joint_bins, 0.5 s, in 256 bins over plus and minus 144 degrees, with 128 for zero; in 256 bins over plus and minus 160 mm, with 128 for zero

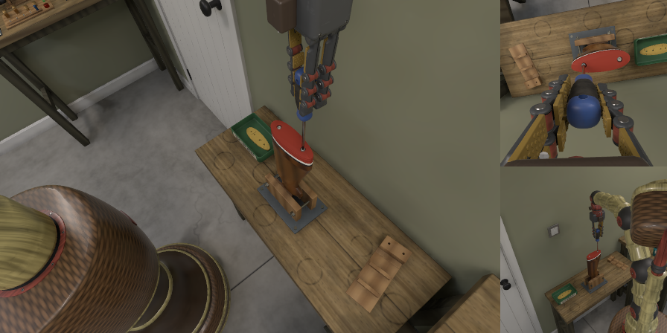R joints 35 14 19 75 0 71 168, 542 -358 494, 0 -1 -100, 39 92 -1, 30. Torso joints 263. Base. Camera 267 -522 813, 32 40 -86, 62 -78 -13

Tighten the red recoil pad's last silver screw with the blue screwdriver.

128 128 128 128 128 129 86 0 128 128 128 128
